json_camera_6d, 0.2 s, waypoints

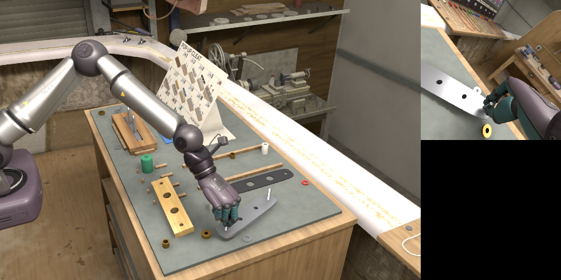R 42 209 1045, 2 87 50, 73 33 -60, 0, tips 15 37 124, 24 50 126, 6 52 124, -9 40 59, -21 40 53. Base. Camera 792, 0 -85 -52
{"arm": {"position": [0.042, 0.209, 1.045], "rotation": [0.682, -0.378, 0.626, 0.731, 0.326, -0.599], "gripper": 0.000, "thumb": [0.015, 0.037, 0.124], "index": [0.024, 0.050, 0.126], "middle": [0.006, 0.052, 0.124], "ring": [-0.009, 0.040, 0.059], "little": [-0.021, 0.040, 0.053]}, "base": [0.000, 0.000, 0.000]}

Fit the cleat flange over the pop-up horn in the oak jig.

{"arm": {"position": [0.014, 0.192, 1.049], "rotation": [0.767, -0.332, 0.549, 0.641, 0.369, -0.673], "gripper": 0.000, "thumb": [0.017, 0.053, 0.118], "index": [0.021, 0.041, 0.123], "middle": [0.006, 0.044, 0.122], "ring": [-0.010, 0.041, 0.057], "little": [-0.021, 0.041, 0.051]}, "base": [0.000, 0.001, 0.000]}
